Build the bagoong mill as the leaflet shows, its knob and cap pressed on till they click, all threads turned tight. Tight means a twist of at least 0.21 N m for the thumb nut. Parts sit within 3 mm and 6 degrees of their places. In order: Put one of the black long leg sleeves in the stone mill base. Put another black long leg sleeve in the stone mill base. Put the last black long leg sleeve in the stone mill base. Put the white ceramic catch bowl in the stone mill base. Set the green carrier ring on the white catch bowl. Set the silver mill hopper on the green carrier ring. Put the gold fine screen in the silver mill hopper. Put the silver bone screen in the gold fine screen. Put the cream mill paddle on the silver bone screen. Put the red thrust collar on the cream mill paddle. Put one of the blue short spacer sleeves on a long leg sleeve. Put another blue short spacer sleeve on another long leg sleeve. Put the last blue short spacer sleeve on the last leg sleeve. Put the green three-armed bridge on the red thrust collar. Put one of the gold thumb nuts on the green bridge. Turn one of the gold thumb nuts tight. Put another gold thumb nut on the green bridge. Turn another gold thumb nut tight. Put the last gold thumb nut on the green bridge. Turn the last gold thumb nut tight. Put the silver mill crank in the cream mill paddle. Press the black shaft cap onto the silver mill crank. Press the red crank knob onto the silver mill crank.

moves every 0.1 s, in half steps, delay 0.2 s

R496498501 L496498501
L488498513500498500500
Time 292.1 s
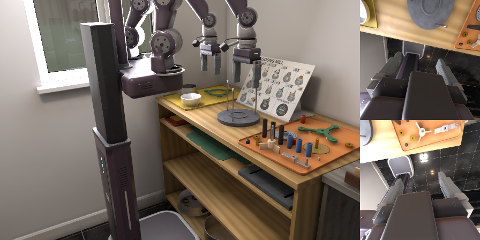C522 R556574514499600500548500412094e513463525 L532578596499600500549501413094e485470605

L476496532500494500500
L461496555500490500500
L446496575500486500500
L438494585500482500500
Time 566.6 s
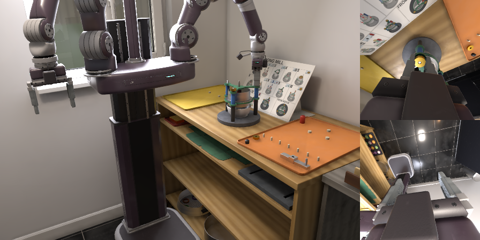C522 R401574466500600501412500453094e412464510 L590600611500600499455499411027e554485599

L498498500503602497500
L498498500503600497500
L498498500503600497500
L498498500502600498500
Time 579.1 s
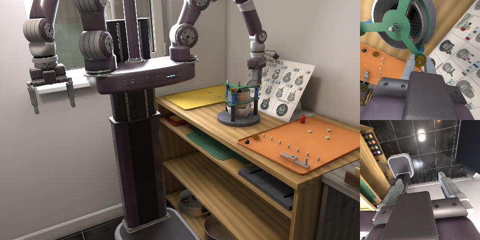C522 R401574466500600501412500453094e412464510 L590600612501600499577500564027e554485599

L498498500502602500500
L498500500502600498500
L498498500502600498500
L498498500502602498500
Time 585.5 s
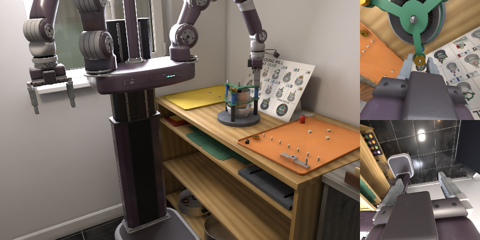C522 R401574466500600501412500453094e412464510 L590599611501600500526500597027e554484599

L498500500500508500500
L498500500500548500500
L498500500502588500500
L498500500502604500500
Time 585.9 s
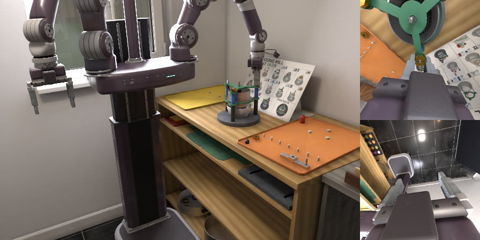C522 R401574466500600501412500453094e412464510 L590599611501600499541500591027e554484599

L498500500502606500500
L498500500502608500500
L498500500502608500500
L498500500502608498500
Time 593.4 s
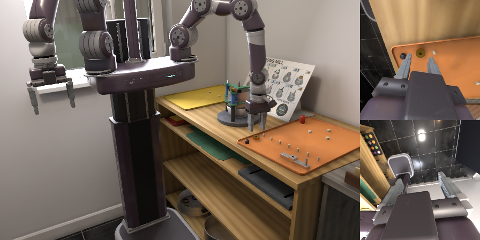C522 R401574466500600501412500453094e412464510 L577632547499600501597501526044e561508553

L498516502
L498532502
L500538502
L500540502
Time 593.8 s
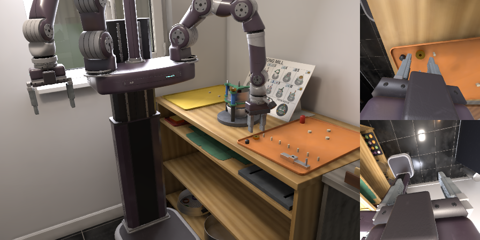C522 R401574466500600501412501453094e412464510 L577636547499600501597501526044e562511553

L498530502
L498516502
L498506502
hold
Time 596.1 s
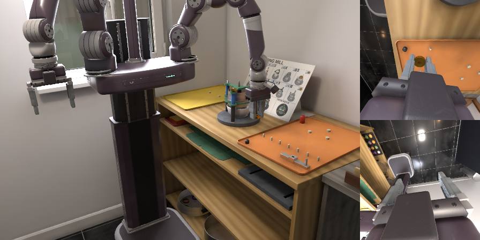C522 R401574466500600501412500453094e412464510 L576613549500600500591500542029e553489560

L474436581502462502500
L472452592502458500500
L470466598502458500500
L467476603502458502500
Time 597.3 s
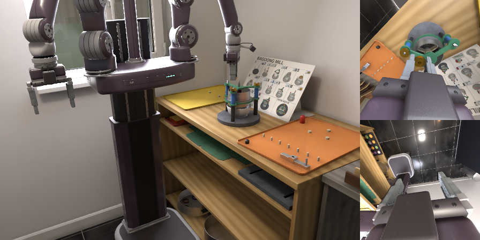C522 R401574466500600501412501453094e412464510 L558589608501600500522500598029e530469596

L480518559502470502500
L491524533502482502500
L496522511
L500512500500498500500
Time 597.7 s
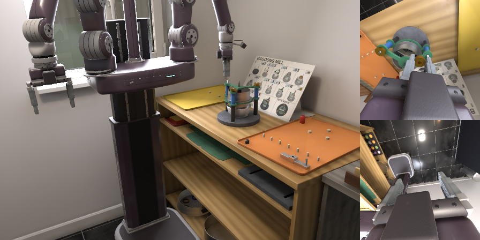C522 R400574466500600501412501453094e412464510 L553591624500600500496500600029e530471604

L500504498500498500500
hold
L498498500
hold
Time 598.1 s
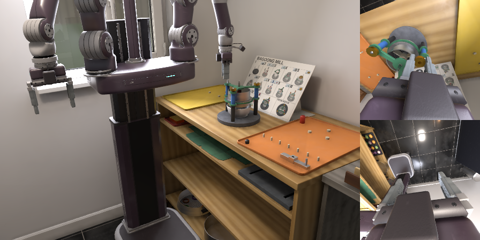C522 R401574466500600501412500453094e412464510 L553593624500600500495500600029e531473605

hold
hold
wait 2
L508504510
L515510523
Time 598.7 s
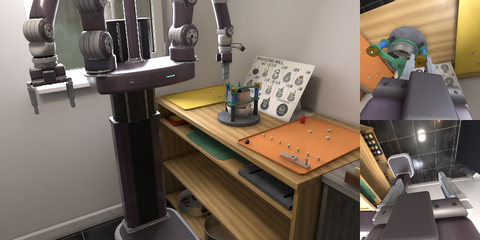C522 R401574466500600501412500453094e412464510 L553593624500600500495500600029e531473605

L515512523
L510510516502500498500
L504510507
L500510500
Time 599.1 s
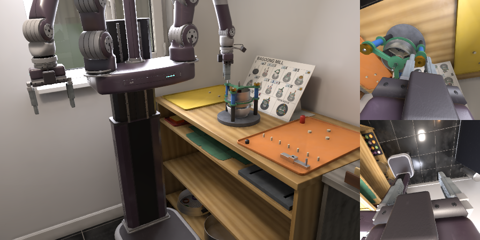C522 R401574466500600501412500453094e412464510 L556595628500600500495500600029e533475608

L499512496
L499516496
L499522496
L499522496
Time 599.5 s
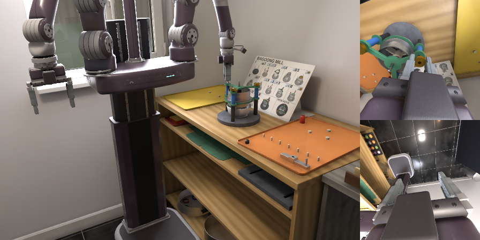C522 R400574466500600501412501453094e412464510 L556596629501600501495499600029e534476609

L502510500
hold
hold
hold
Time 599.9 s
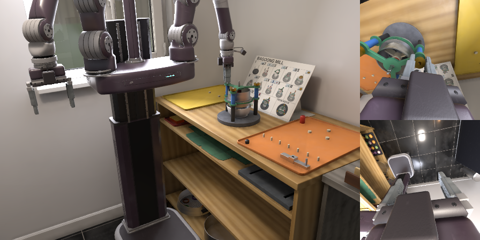C522 R400574466500600501412501453094e412464510 L556598629501600501495499600027e535478610

L500506502
L500504502
L498504502
L496504501
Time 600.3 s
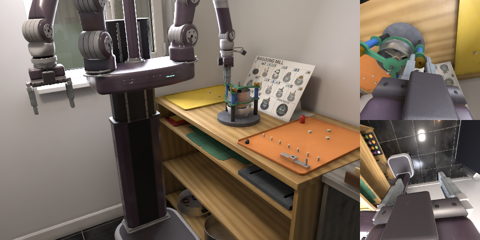C522 R400574466500600501412501453094e412464510 L556598629500600500495500600027e535478610

L498502498
L499502496
L501504496
L505504495
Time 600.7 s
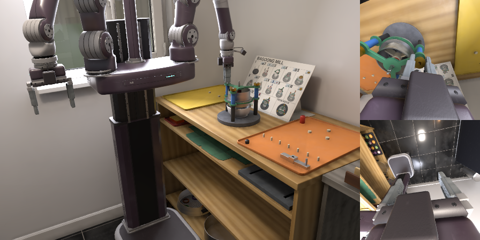C522 R401574466500600501412500453094e412464510 L556598629500600501495499600027e535477610

L506504499
L506504501
L505502503
L501504504
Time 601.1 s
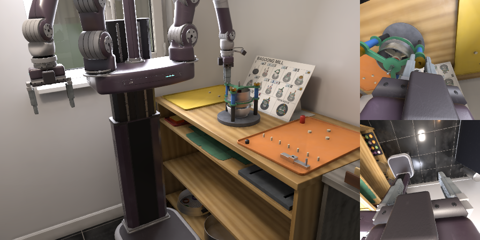C522 R400574466500600501412501453094e412464510 L556598629500600501495499600027e536478610

L500506502
L502506500
hold
L502508500
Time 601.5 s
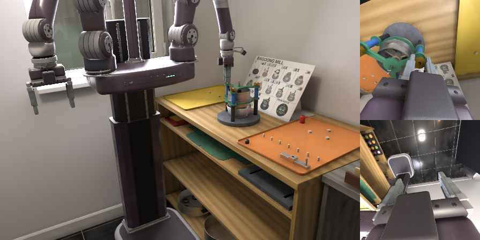C522 R400574466500600501412501453094e412464510 L556598629500600501495499600027e535478610

hold
hold
L501506496
L501504494
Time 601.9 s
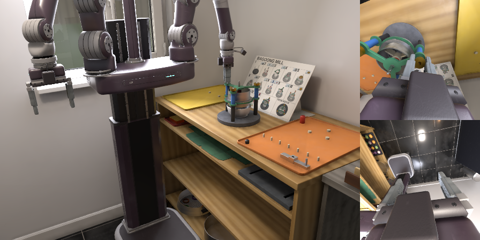C522 R400574466500600501412501453094e412464510 L556598629500600501495499600027e535478610

L503502495
L507502496
L506502501
L507502503
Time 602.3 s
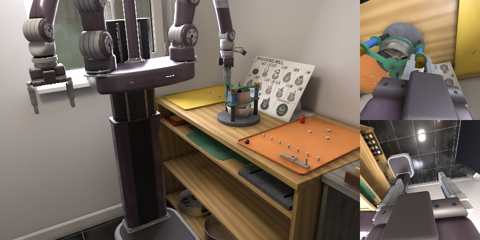C522 R400574466500600501412501453094e412464510 L556598629500600501495499600027e536478610

L503502505
L499502506
L497502503
L496502499
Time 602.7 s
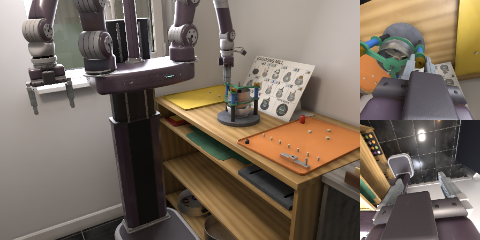C522 R401574466500600501412501453094e412464510 L556598629500600500495500600027e535478610

L497502497
L499504494
L501504496
L502506500
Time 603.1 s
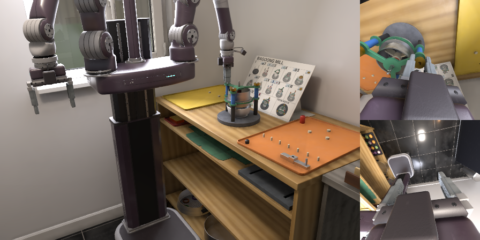C522 R401574466500600501412500453094e412464510 L556598629501600501495499600027e535477610

hold
hold
hold
L502492500
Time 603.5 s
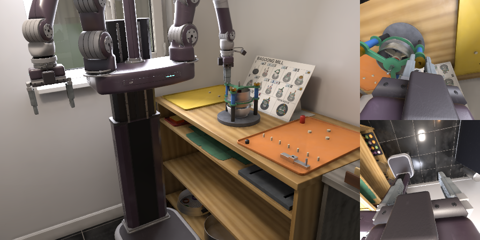C522 R400574466500600501412501453094e412464510 L556598629500600501495499600027e535478610

L502476500
L502464500
L499470496
L491484486
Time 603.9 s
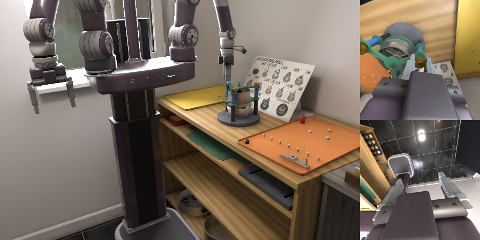C522 R401574466500600501412500453094e412464510 L556594629501600501495499600027e533475608

L485494477
L487498478
L490500484
hold
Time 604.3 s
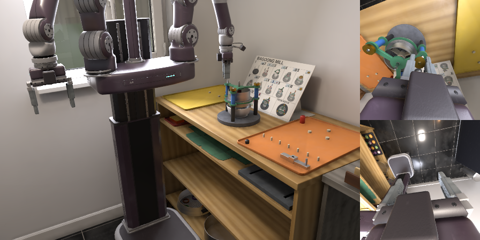C522 R401574466500600501412500453094e412464510 L553593625501600501495499600027e531473605

hold
L500498500
hold
hold
hold
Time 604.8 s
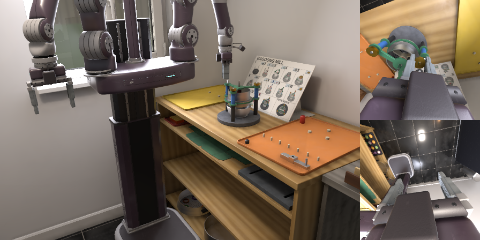C522 R401574466500600501412500453094e412464510 L553593624501600501495499600027e531472605

L500500498
hold
hold
hold
L500498498
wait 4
L505502505497502507500
L509506512497502515500
L510508518498500521500
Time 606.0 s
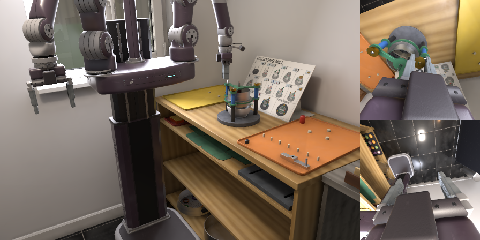C522 R400574466500600501412501453094e412464510 L553593624499600500496500600027e532473605

L512508518501500522500
L509506514500500520500
L506506511501500512500
L501508504501502506500
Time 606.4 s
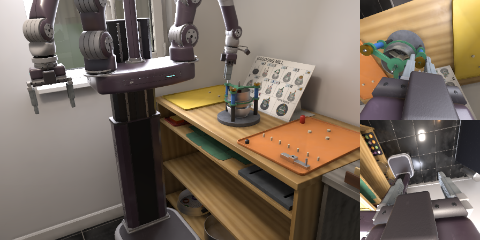C522 R401574466500600501412500453094e412464510 L556595628482598499496500600027e539478608

L498510500
L500514498
L500514498
L500518498
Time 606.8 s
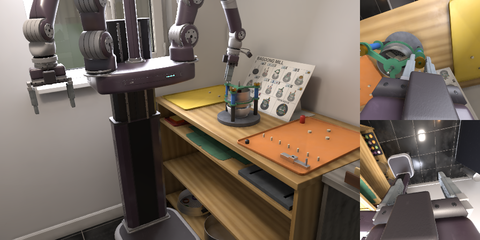C522 R400574466500600501412500453094e412464510 L556597629479598500497500600027e542480609

L500524498
hold
hold
L498516498
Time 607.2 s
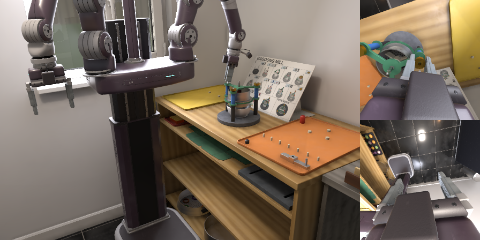C522 R400574466500600501412501453094e412464510 L556598629480598500497499600028e543481610

hold
hold
L499510496
L501504496
L502504498
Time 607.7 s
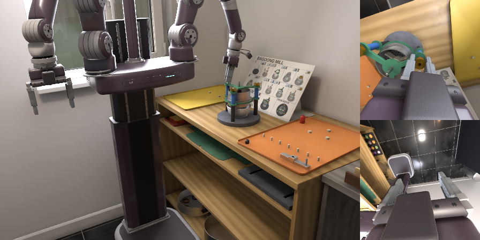C522 R400574466500600501412501453094e412464510 L556598629480598500497499600027e543481610

L502504500
L500504502
L499504504
L497504503
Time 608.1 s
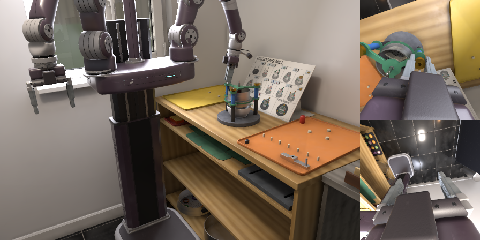C522 R400574466500600501412501453094e412464510 L556598629479598500497500600027e543481610

L494504499
L495504497
L495504495
L499504494
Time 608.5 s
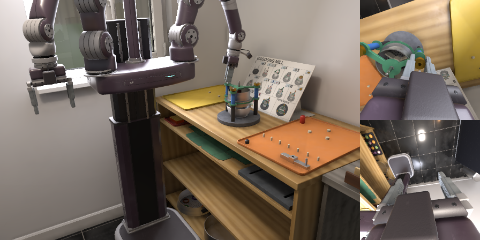C522 R401574466500600501412500453094e412464510 L556598629480598500497499600027e542480610

L501504494
L499506496
L498508498
hold
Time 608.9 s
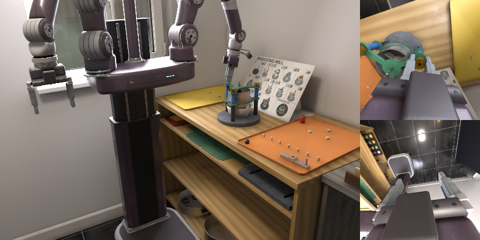C522 R400574466500600501412500453094e412464510 L556598629480598500497499600027e542481610

hold
hold
L498506500
L497504503
L494504501
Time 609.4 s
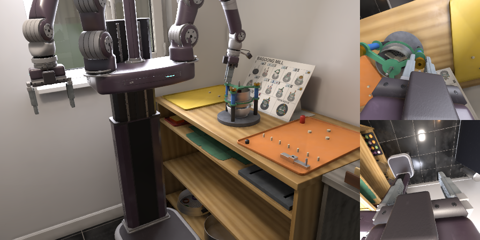C522 R400574466500600501412501453094e412464510 L556598629480598500497500600027e542481610

L493504497
L495504495
L496504493498500500500
L500504492
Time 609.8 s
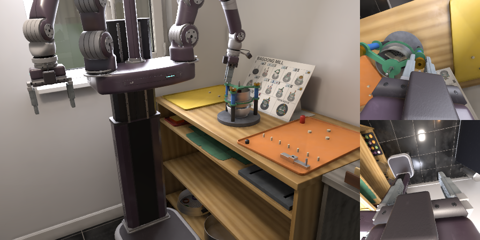C522 R401574466500600501412500453094e412464510 L556598629480598500497499600027e542480610

L505504495
L506504499
L505504503
L501504504
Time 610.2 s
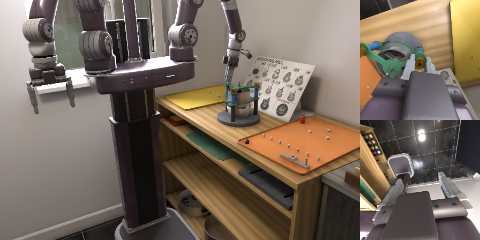C522 R400574466500600501412501453094e412464510 L556598629479598499497500600027e543481610

L499504504
L500504502
L502504498
hold
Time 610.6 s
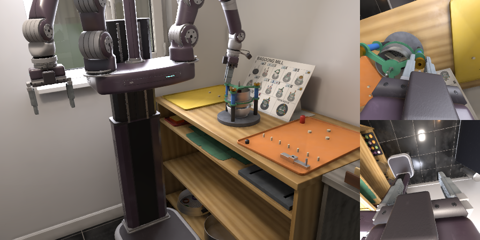C522 R401574466500600501412500453094e412464510 L556599629480598499497500600027e542481610

L502500498
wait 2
L500504498
L500506500
L500504500
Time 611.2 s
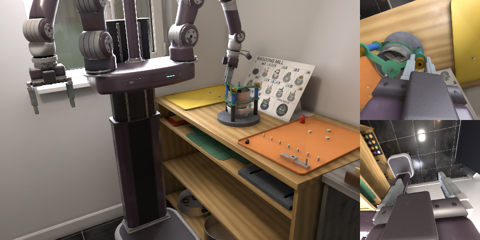C522 R400574466500600501412500453094e412464510 L556599629480598499497500600027e543482610

hold
hold
L500500500500500500511
hold
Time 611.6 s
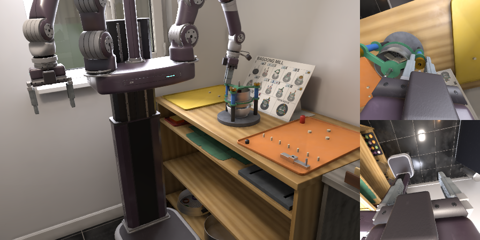C522 R401574466500600501412500453094e412464510 L556600629480598499496500600027e543482611

hold
L500498498
hold
L500496498
L502496500500500500462
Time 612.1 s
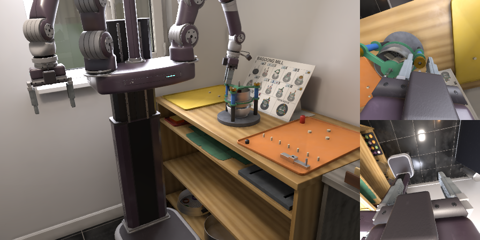C522 R401574466500600501412500453094e412464510 L556600629480598499496500600038e543482611

hold
hold
hold
L500498498498506500500
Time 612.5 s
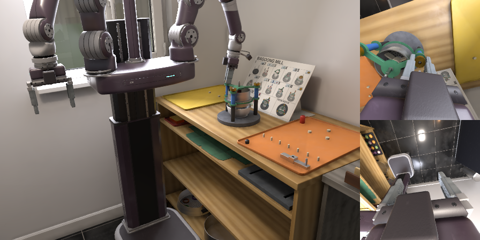C522 R401574466500600501412500453094e412464510 L556600629480598499496500600027e543482611

L500498498492544500500
L500498498484582499500
L502498498477600499500
L502500498475602499500
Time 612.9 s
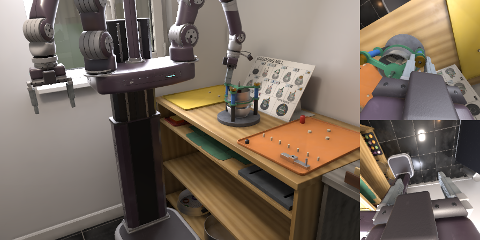C522 R401574466500600501412500453094e412464510 L556600629480598501538507592028e543481610

L502500498476602501500
L500500498476602501500
L500500498478602501500
L500500498478604501500
